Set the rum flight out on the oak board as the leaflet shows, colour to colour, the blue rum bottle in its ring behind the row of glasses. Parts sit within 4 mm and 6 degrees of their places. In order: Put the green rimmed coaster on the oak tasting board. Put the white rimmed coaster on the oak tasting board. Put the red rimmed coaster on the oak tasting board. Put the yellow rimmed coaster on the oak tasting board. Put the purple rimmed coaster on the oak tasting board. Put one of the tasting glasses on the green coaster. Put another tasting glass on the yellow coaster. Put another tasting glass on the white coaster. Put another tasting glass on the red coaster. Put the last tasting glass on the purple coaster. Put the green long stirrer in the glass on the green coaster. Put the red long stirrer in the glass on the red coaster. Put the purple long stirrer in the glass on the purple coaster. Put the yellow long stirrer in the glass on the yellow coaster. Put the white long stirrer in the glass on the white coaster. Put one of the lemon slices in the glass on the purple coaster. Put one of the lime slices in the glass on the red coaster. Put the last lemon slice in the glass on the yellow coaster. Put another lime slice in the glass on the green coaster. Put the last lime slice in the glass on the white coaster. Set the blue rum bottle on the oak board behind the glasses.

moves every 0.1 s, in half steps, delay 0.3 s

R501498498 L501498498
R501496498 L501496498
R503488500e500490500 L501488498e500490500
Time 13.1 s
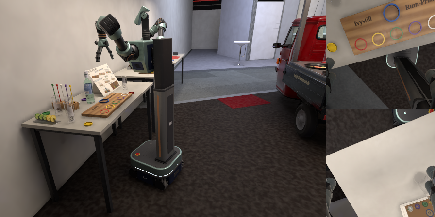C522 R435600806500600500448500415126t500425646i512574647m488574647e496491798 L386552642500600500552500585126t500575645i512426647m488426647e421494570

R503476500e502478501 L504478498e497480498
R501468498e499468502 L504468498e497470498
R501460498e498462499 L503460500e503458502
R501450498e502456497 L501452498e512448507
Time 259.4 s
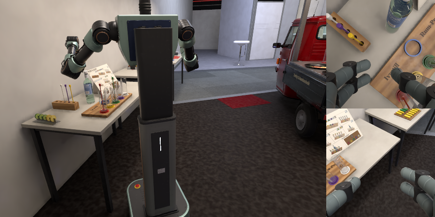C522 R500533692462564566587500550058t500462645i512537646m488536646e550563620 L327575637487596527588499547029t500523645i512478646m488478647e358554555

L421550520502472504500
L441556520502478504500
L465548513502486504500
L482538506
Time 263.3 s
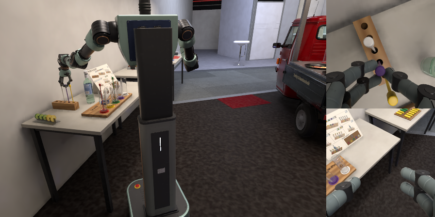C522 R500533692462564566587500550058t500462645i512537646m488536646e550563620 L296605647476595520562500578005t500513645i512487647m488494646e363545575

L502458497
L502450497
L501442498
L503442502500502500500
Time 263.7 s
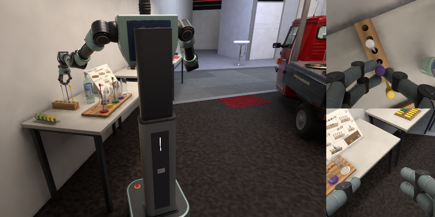C522 R500533692462564566587500550058t500462645i512537646m488536646e550563620 L296599647476595520562500578005t500513645i512487647m488494646e362545574

L509438507500506500500
L518428519500512500500
L525416530500520500500
L533408533500524500500
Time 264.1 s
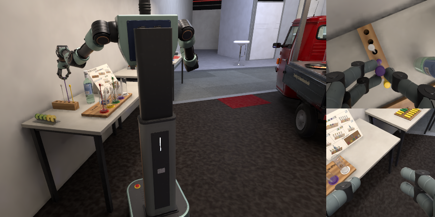C522 R500533692462564566587500550058t500462645i512537646m488536646e550563620 L297587648476595521564500577005t500513645i512487647m488494646e360543574

L538400532500528500500
L541400529500530500500
L543402526500532500500
L546410523500534500500
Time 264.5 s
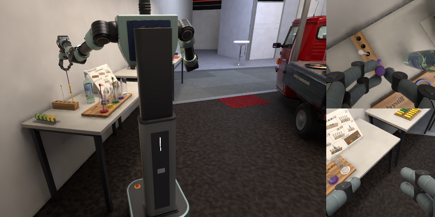C522 R500533692462564566587500550058t500462645i512537646m488536646e550563620 L303567655480595524576500565005t500513645i512487647m488494646e361536580

L547422521500536500500
L553440523500538500500
L557462527498536499500
L570486537498532499500
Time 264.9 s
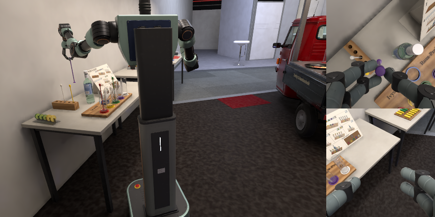C522 R500533692462564566587500550058t500462645i512537646m488536646e550563620 L313548661486595529590500543005t500513645i512487647m488494646e362528587

L583504547500524500500
L592514551500514500500
L595518551500508500500
L599518549
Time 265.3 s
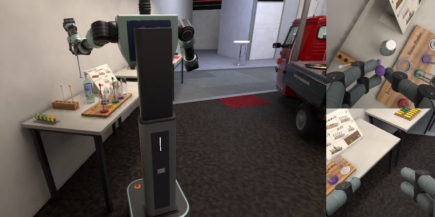C522 R500533692462564566587500550058t500462645i512537646m488536646e550563620 L327545670494595531598500521005t500513645i512487647m488494646e368527593

L599518542
L600516538500498500500
L601514533500496500500
L605512529500494500500
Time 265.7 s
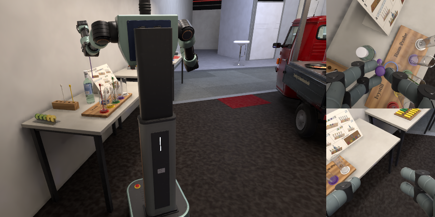C522 R500534692462564566587500550058t500462645i512537646m488536646e550563620 L348549681494595531598500518005t500513645i512487647m488494646e381531599

L606510524501494498500
L606506520501494498500
L603506512500492500500
L593504507500492500500
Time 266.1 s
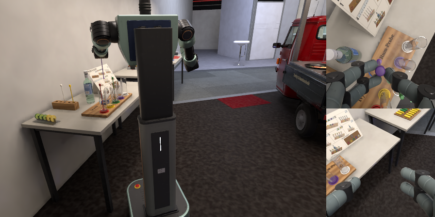C522 R500533692462564566587500550058t500462645i512537646m488536646e550563620 L371552688494595531598500521005t500513645i512487647m488494646e395536604

L582504503500494500500
L556504500500496500500
L535506497500496500500
L515504497
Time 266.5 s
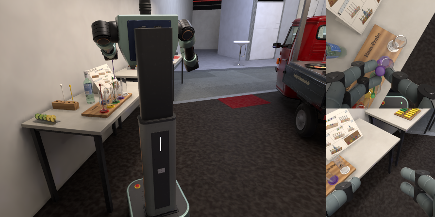C522 R500534692462564566587500550058t500462645i512537646m488536646e550563620 L391553691492595530596500527005t500513645i512487647m488495646e410538606

hold
hold
hold
hold
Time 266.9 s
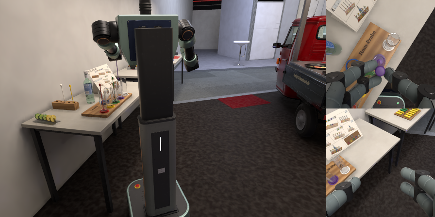C522 R500534692462564566587500550058t500462645i512537646m488536646e550563620 L396555691491595530596500528005t500513645i512487647m488495646e414539606

hold
L498498496
hold
hold
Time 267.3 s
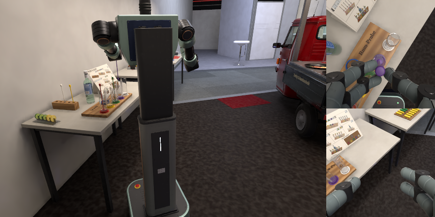C522 R500534692462564566587500550058t500462645i512537646m488536646e550563620 L396555691491595530596500528005t500513645i512487647m488495646e414539606

L498498496
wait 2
L499506492
L500514487501500498500
L499518489i500505498
L498520493
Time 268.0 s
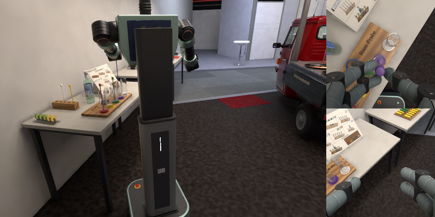C522 R500534692462564566587500550058t500462645i512537646m488536646e550563620 L396555691491595530596500528005t500513645i512487647m488495646e414540605

L500520497
L500524497
L500538497
L500552497
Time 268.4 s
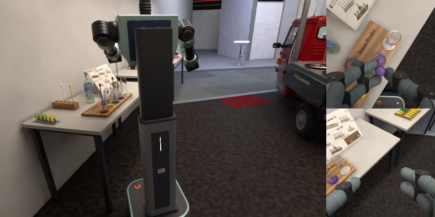C522 R500533692462564566587500550058t500462645i512537646m488536646e550563620 L396559690492595530596499528005t500513645i512488647m488495646e414543604

L498568496
L498576496
L499582494
L499580492
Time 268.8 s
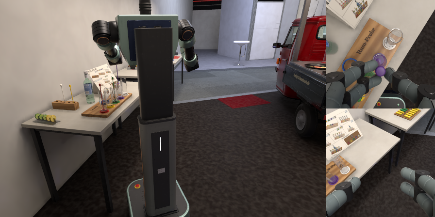C522 R500534692462564566587500550058t500462645i512537646m488536646e550563620 L396569690492595530596499528005t500513645i512488647m488495646e415548601

L499568492
L499558492
L499538494
L498526496
